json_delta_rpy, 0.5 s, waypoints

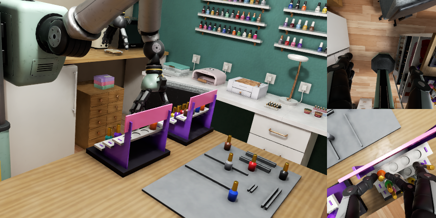R 276 -459 1016, -16 -30 -94, -89 45 1, 16, tips 0 -18 145, 23 78 145, 0 15 147, -23 86 142. L 585 79 1158, 0 0 -100, 0 -100 0, 126, tips 0 76 145, 23 -74 147, 0 -74 147, -23 -74 147. Base. Camera -496 -1032 1397, 77 54 -34, 61 -78 14

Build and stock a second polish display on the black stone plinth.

{"right": {"position": {"x": 0.1, "y": 0.2, "z": 17.6}, "grip": 0.18, "thumb": {"thumb_x": 0.0, "thumb_y": -2.8, "thumb_z": 0.0}, "index": {"index_x": 0.0, "index_y": 23.6, "index_z": -15.4}, "middle": {"middle_x": 0.0, "middle_y": 4.9, "middle_z": 0.0}, "ring": {"ring_x": 0.0, "ring_y": 12.4, "ring_z": -8.8}}, "left": {"position": {"x": 0.1, "y": 0.0, "z": 0.0}, "rotation": {"roll": 0.0, "pitch": 0.1, "yaw": 0.0}}, "base": {"forward": 0.2, "left": 0.0, "turn_left": 0.0}}
